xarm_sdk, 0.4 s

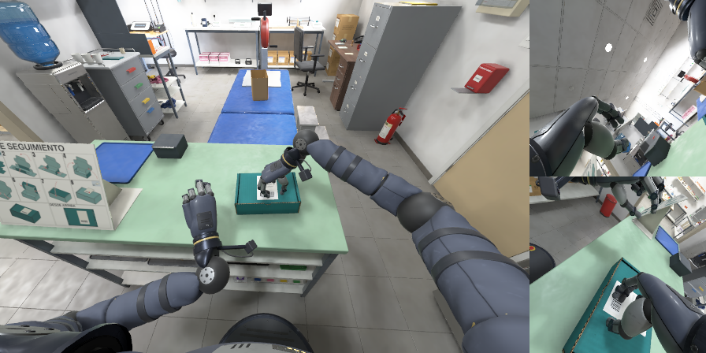R 535 8 87, 2 -11 -99, -12 99 -11, 35, tips 15 21 124, 24 71 125, 6 71 125, -10 40 66, -21 39 60. L 439 218 185, 77 53 -35, -43 3 -90, 26, tips 15 -26 125, 23 -66 126, 6 -67 125, -10 -40 66, -21 -39 60. Base. Head 5 47. Camera 129 7 600, 68 6 -73, 9 -100 0
right.set_servo_cartesian([534.6, 7.9, 87.4, -173.5, 0.1, -172.8])
right.set_gripper_position(309)
right.move_thumb(14.7, 21.2, 124.4)
right.move_index(23.7, 71.0, 125.0)
right.move_middle(6.1, 71.1, 124.7)
right.move_ring(-9.7, 40.3, 66.3)
right.move_little(-20.9, 39.3, 59.7)
left.set_servo_cartesian([438.7, 217.8, 184.7, -111.0, 14.4, -61.1])
left.set_gripper_position(227)
left.move_thumb(15.2, -26.2, 124.9)
left.move_index(23.5, -66.4, 125.8)
left.move_middle(6.2, -67.2, 125.3)
left.move_ring(-9.9, -40.3, 66.3)
left.move_little(-21.4, -38.7, 59.8)
base.move(0.0, 0.0, 0.0)
head.move(5.1, 46.7)

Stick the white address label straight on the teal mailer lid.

right.set_servo_cartesian([535.9, 3.6, 114.6, -173.2, -0.1, -172.7])
right.set_gripper_position(323)
right.move_thumb(15.0, 21.6, 124.5)
right.move_index(23.4, 72.7, 125.5)
right.move_middle(6.1, 73.1, 125.7)
right.move_ring(-9.8, 39.6, 65.8)
right.move_little(-21.4, 39.3, 59.7)
left.set_servo_cartesian([439.1, 217.8, 184.5, -111.1, 14.4, -61.1])
left.set_gripper_position(230)
left.move_thumb(15.1, -26.4, 124.9)
left.move_middle(6.2, -67.4, 125.4)
left.move_ring(-9.9, -40.4, 66.4)
left.move_little(-21.2, -38.7, 59.9)
